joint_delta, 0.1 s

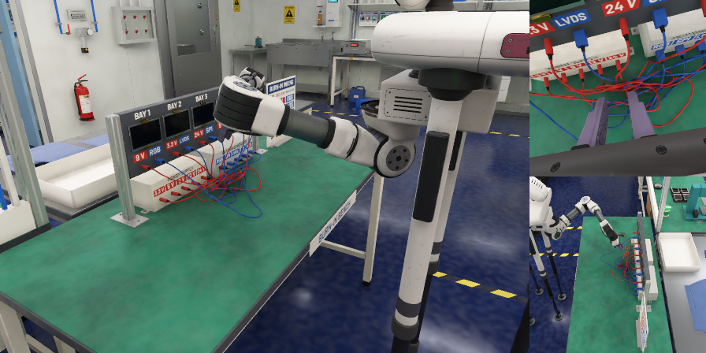R joints -47 109 85 112 -81 -75 -71, 788 -90 209, 51 -1 -86, 1 -100 2, 26. Torso joints 606. Base. Camera 28 867 587, 49 -78 -39, -85 -53 -1

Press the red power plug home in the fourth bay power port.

B499463499
